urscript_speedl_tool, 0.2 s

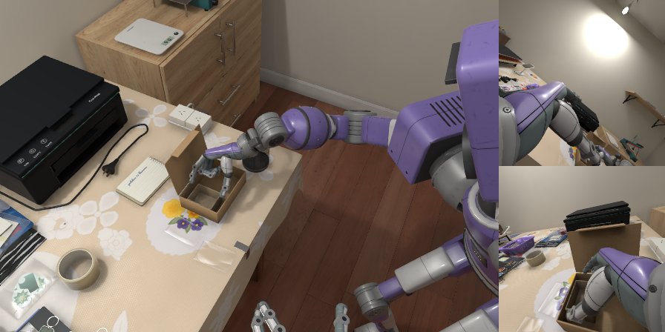R -108 852 634, -34 70 -63, -88 -1 48, 53, tips 15 0 124, 15 93 125, 6 43 74, -10 40 66. L 76 568 202, -12 16 98, 97 21 8, 96, tips 15 12 123, 21 -106 124, 4 -106 125, -13 -107 122. Camera 937, 0 77 64, 100 0 0

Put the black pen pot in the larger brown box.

speedl(in_tool([-0.009, -0.048, -0.177, -0.33, 0.21, 0.19]), a=5) # right
rq_move(112) # right
set_thumb([0.000, 0.000, 0.000]) # right
set_index([0.000, 0.000, 0.000]) # right
set_middle([0.000, 0.000, 0.000]) # right
set_ring([0.000, 0.000, 0.000]) # right
speedl(in_tool([0.000, 0.000, 0.000, 0.00, 0.00, 0.00]), a=5) # left
rq_move(0) # left
set_thumb([0.000, 0.000, 0.000]) # left
set_index([0.000, 0.000, 0.000]) # left
set_middle([0.000, 0.000, 0.000]) # left
set_ring([0.000, 0.000, 0.000]) # left
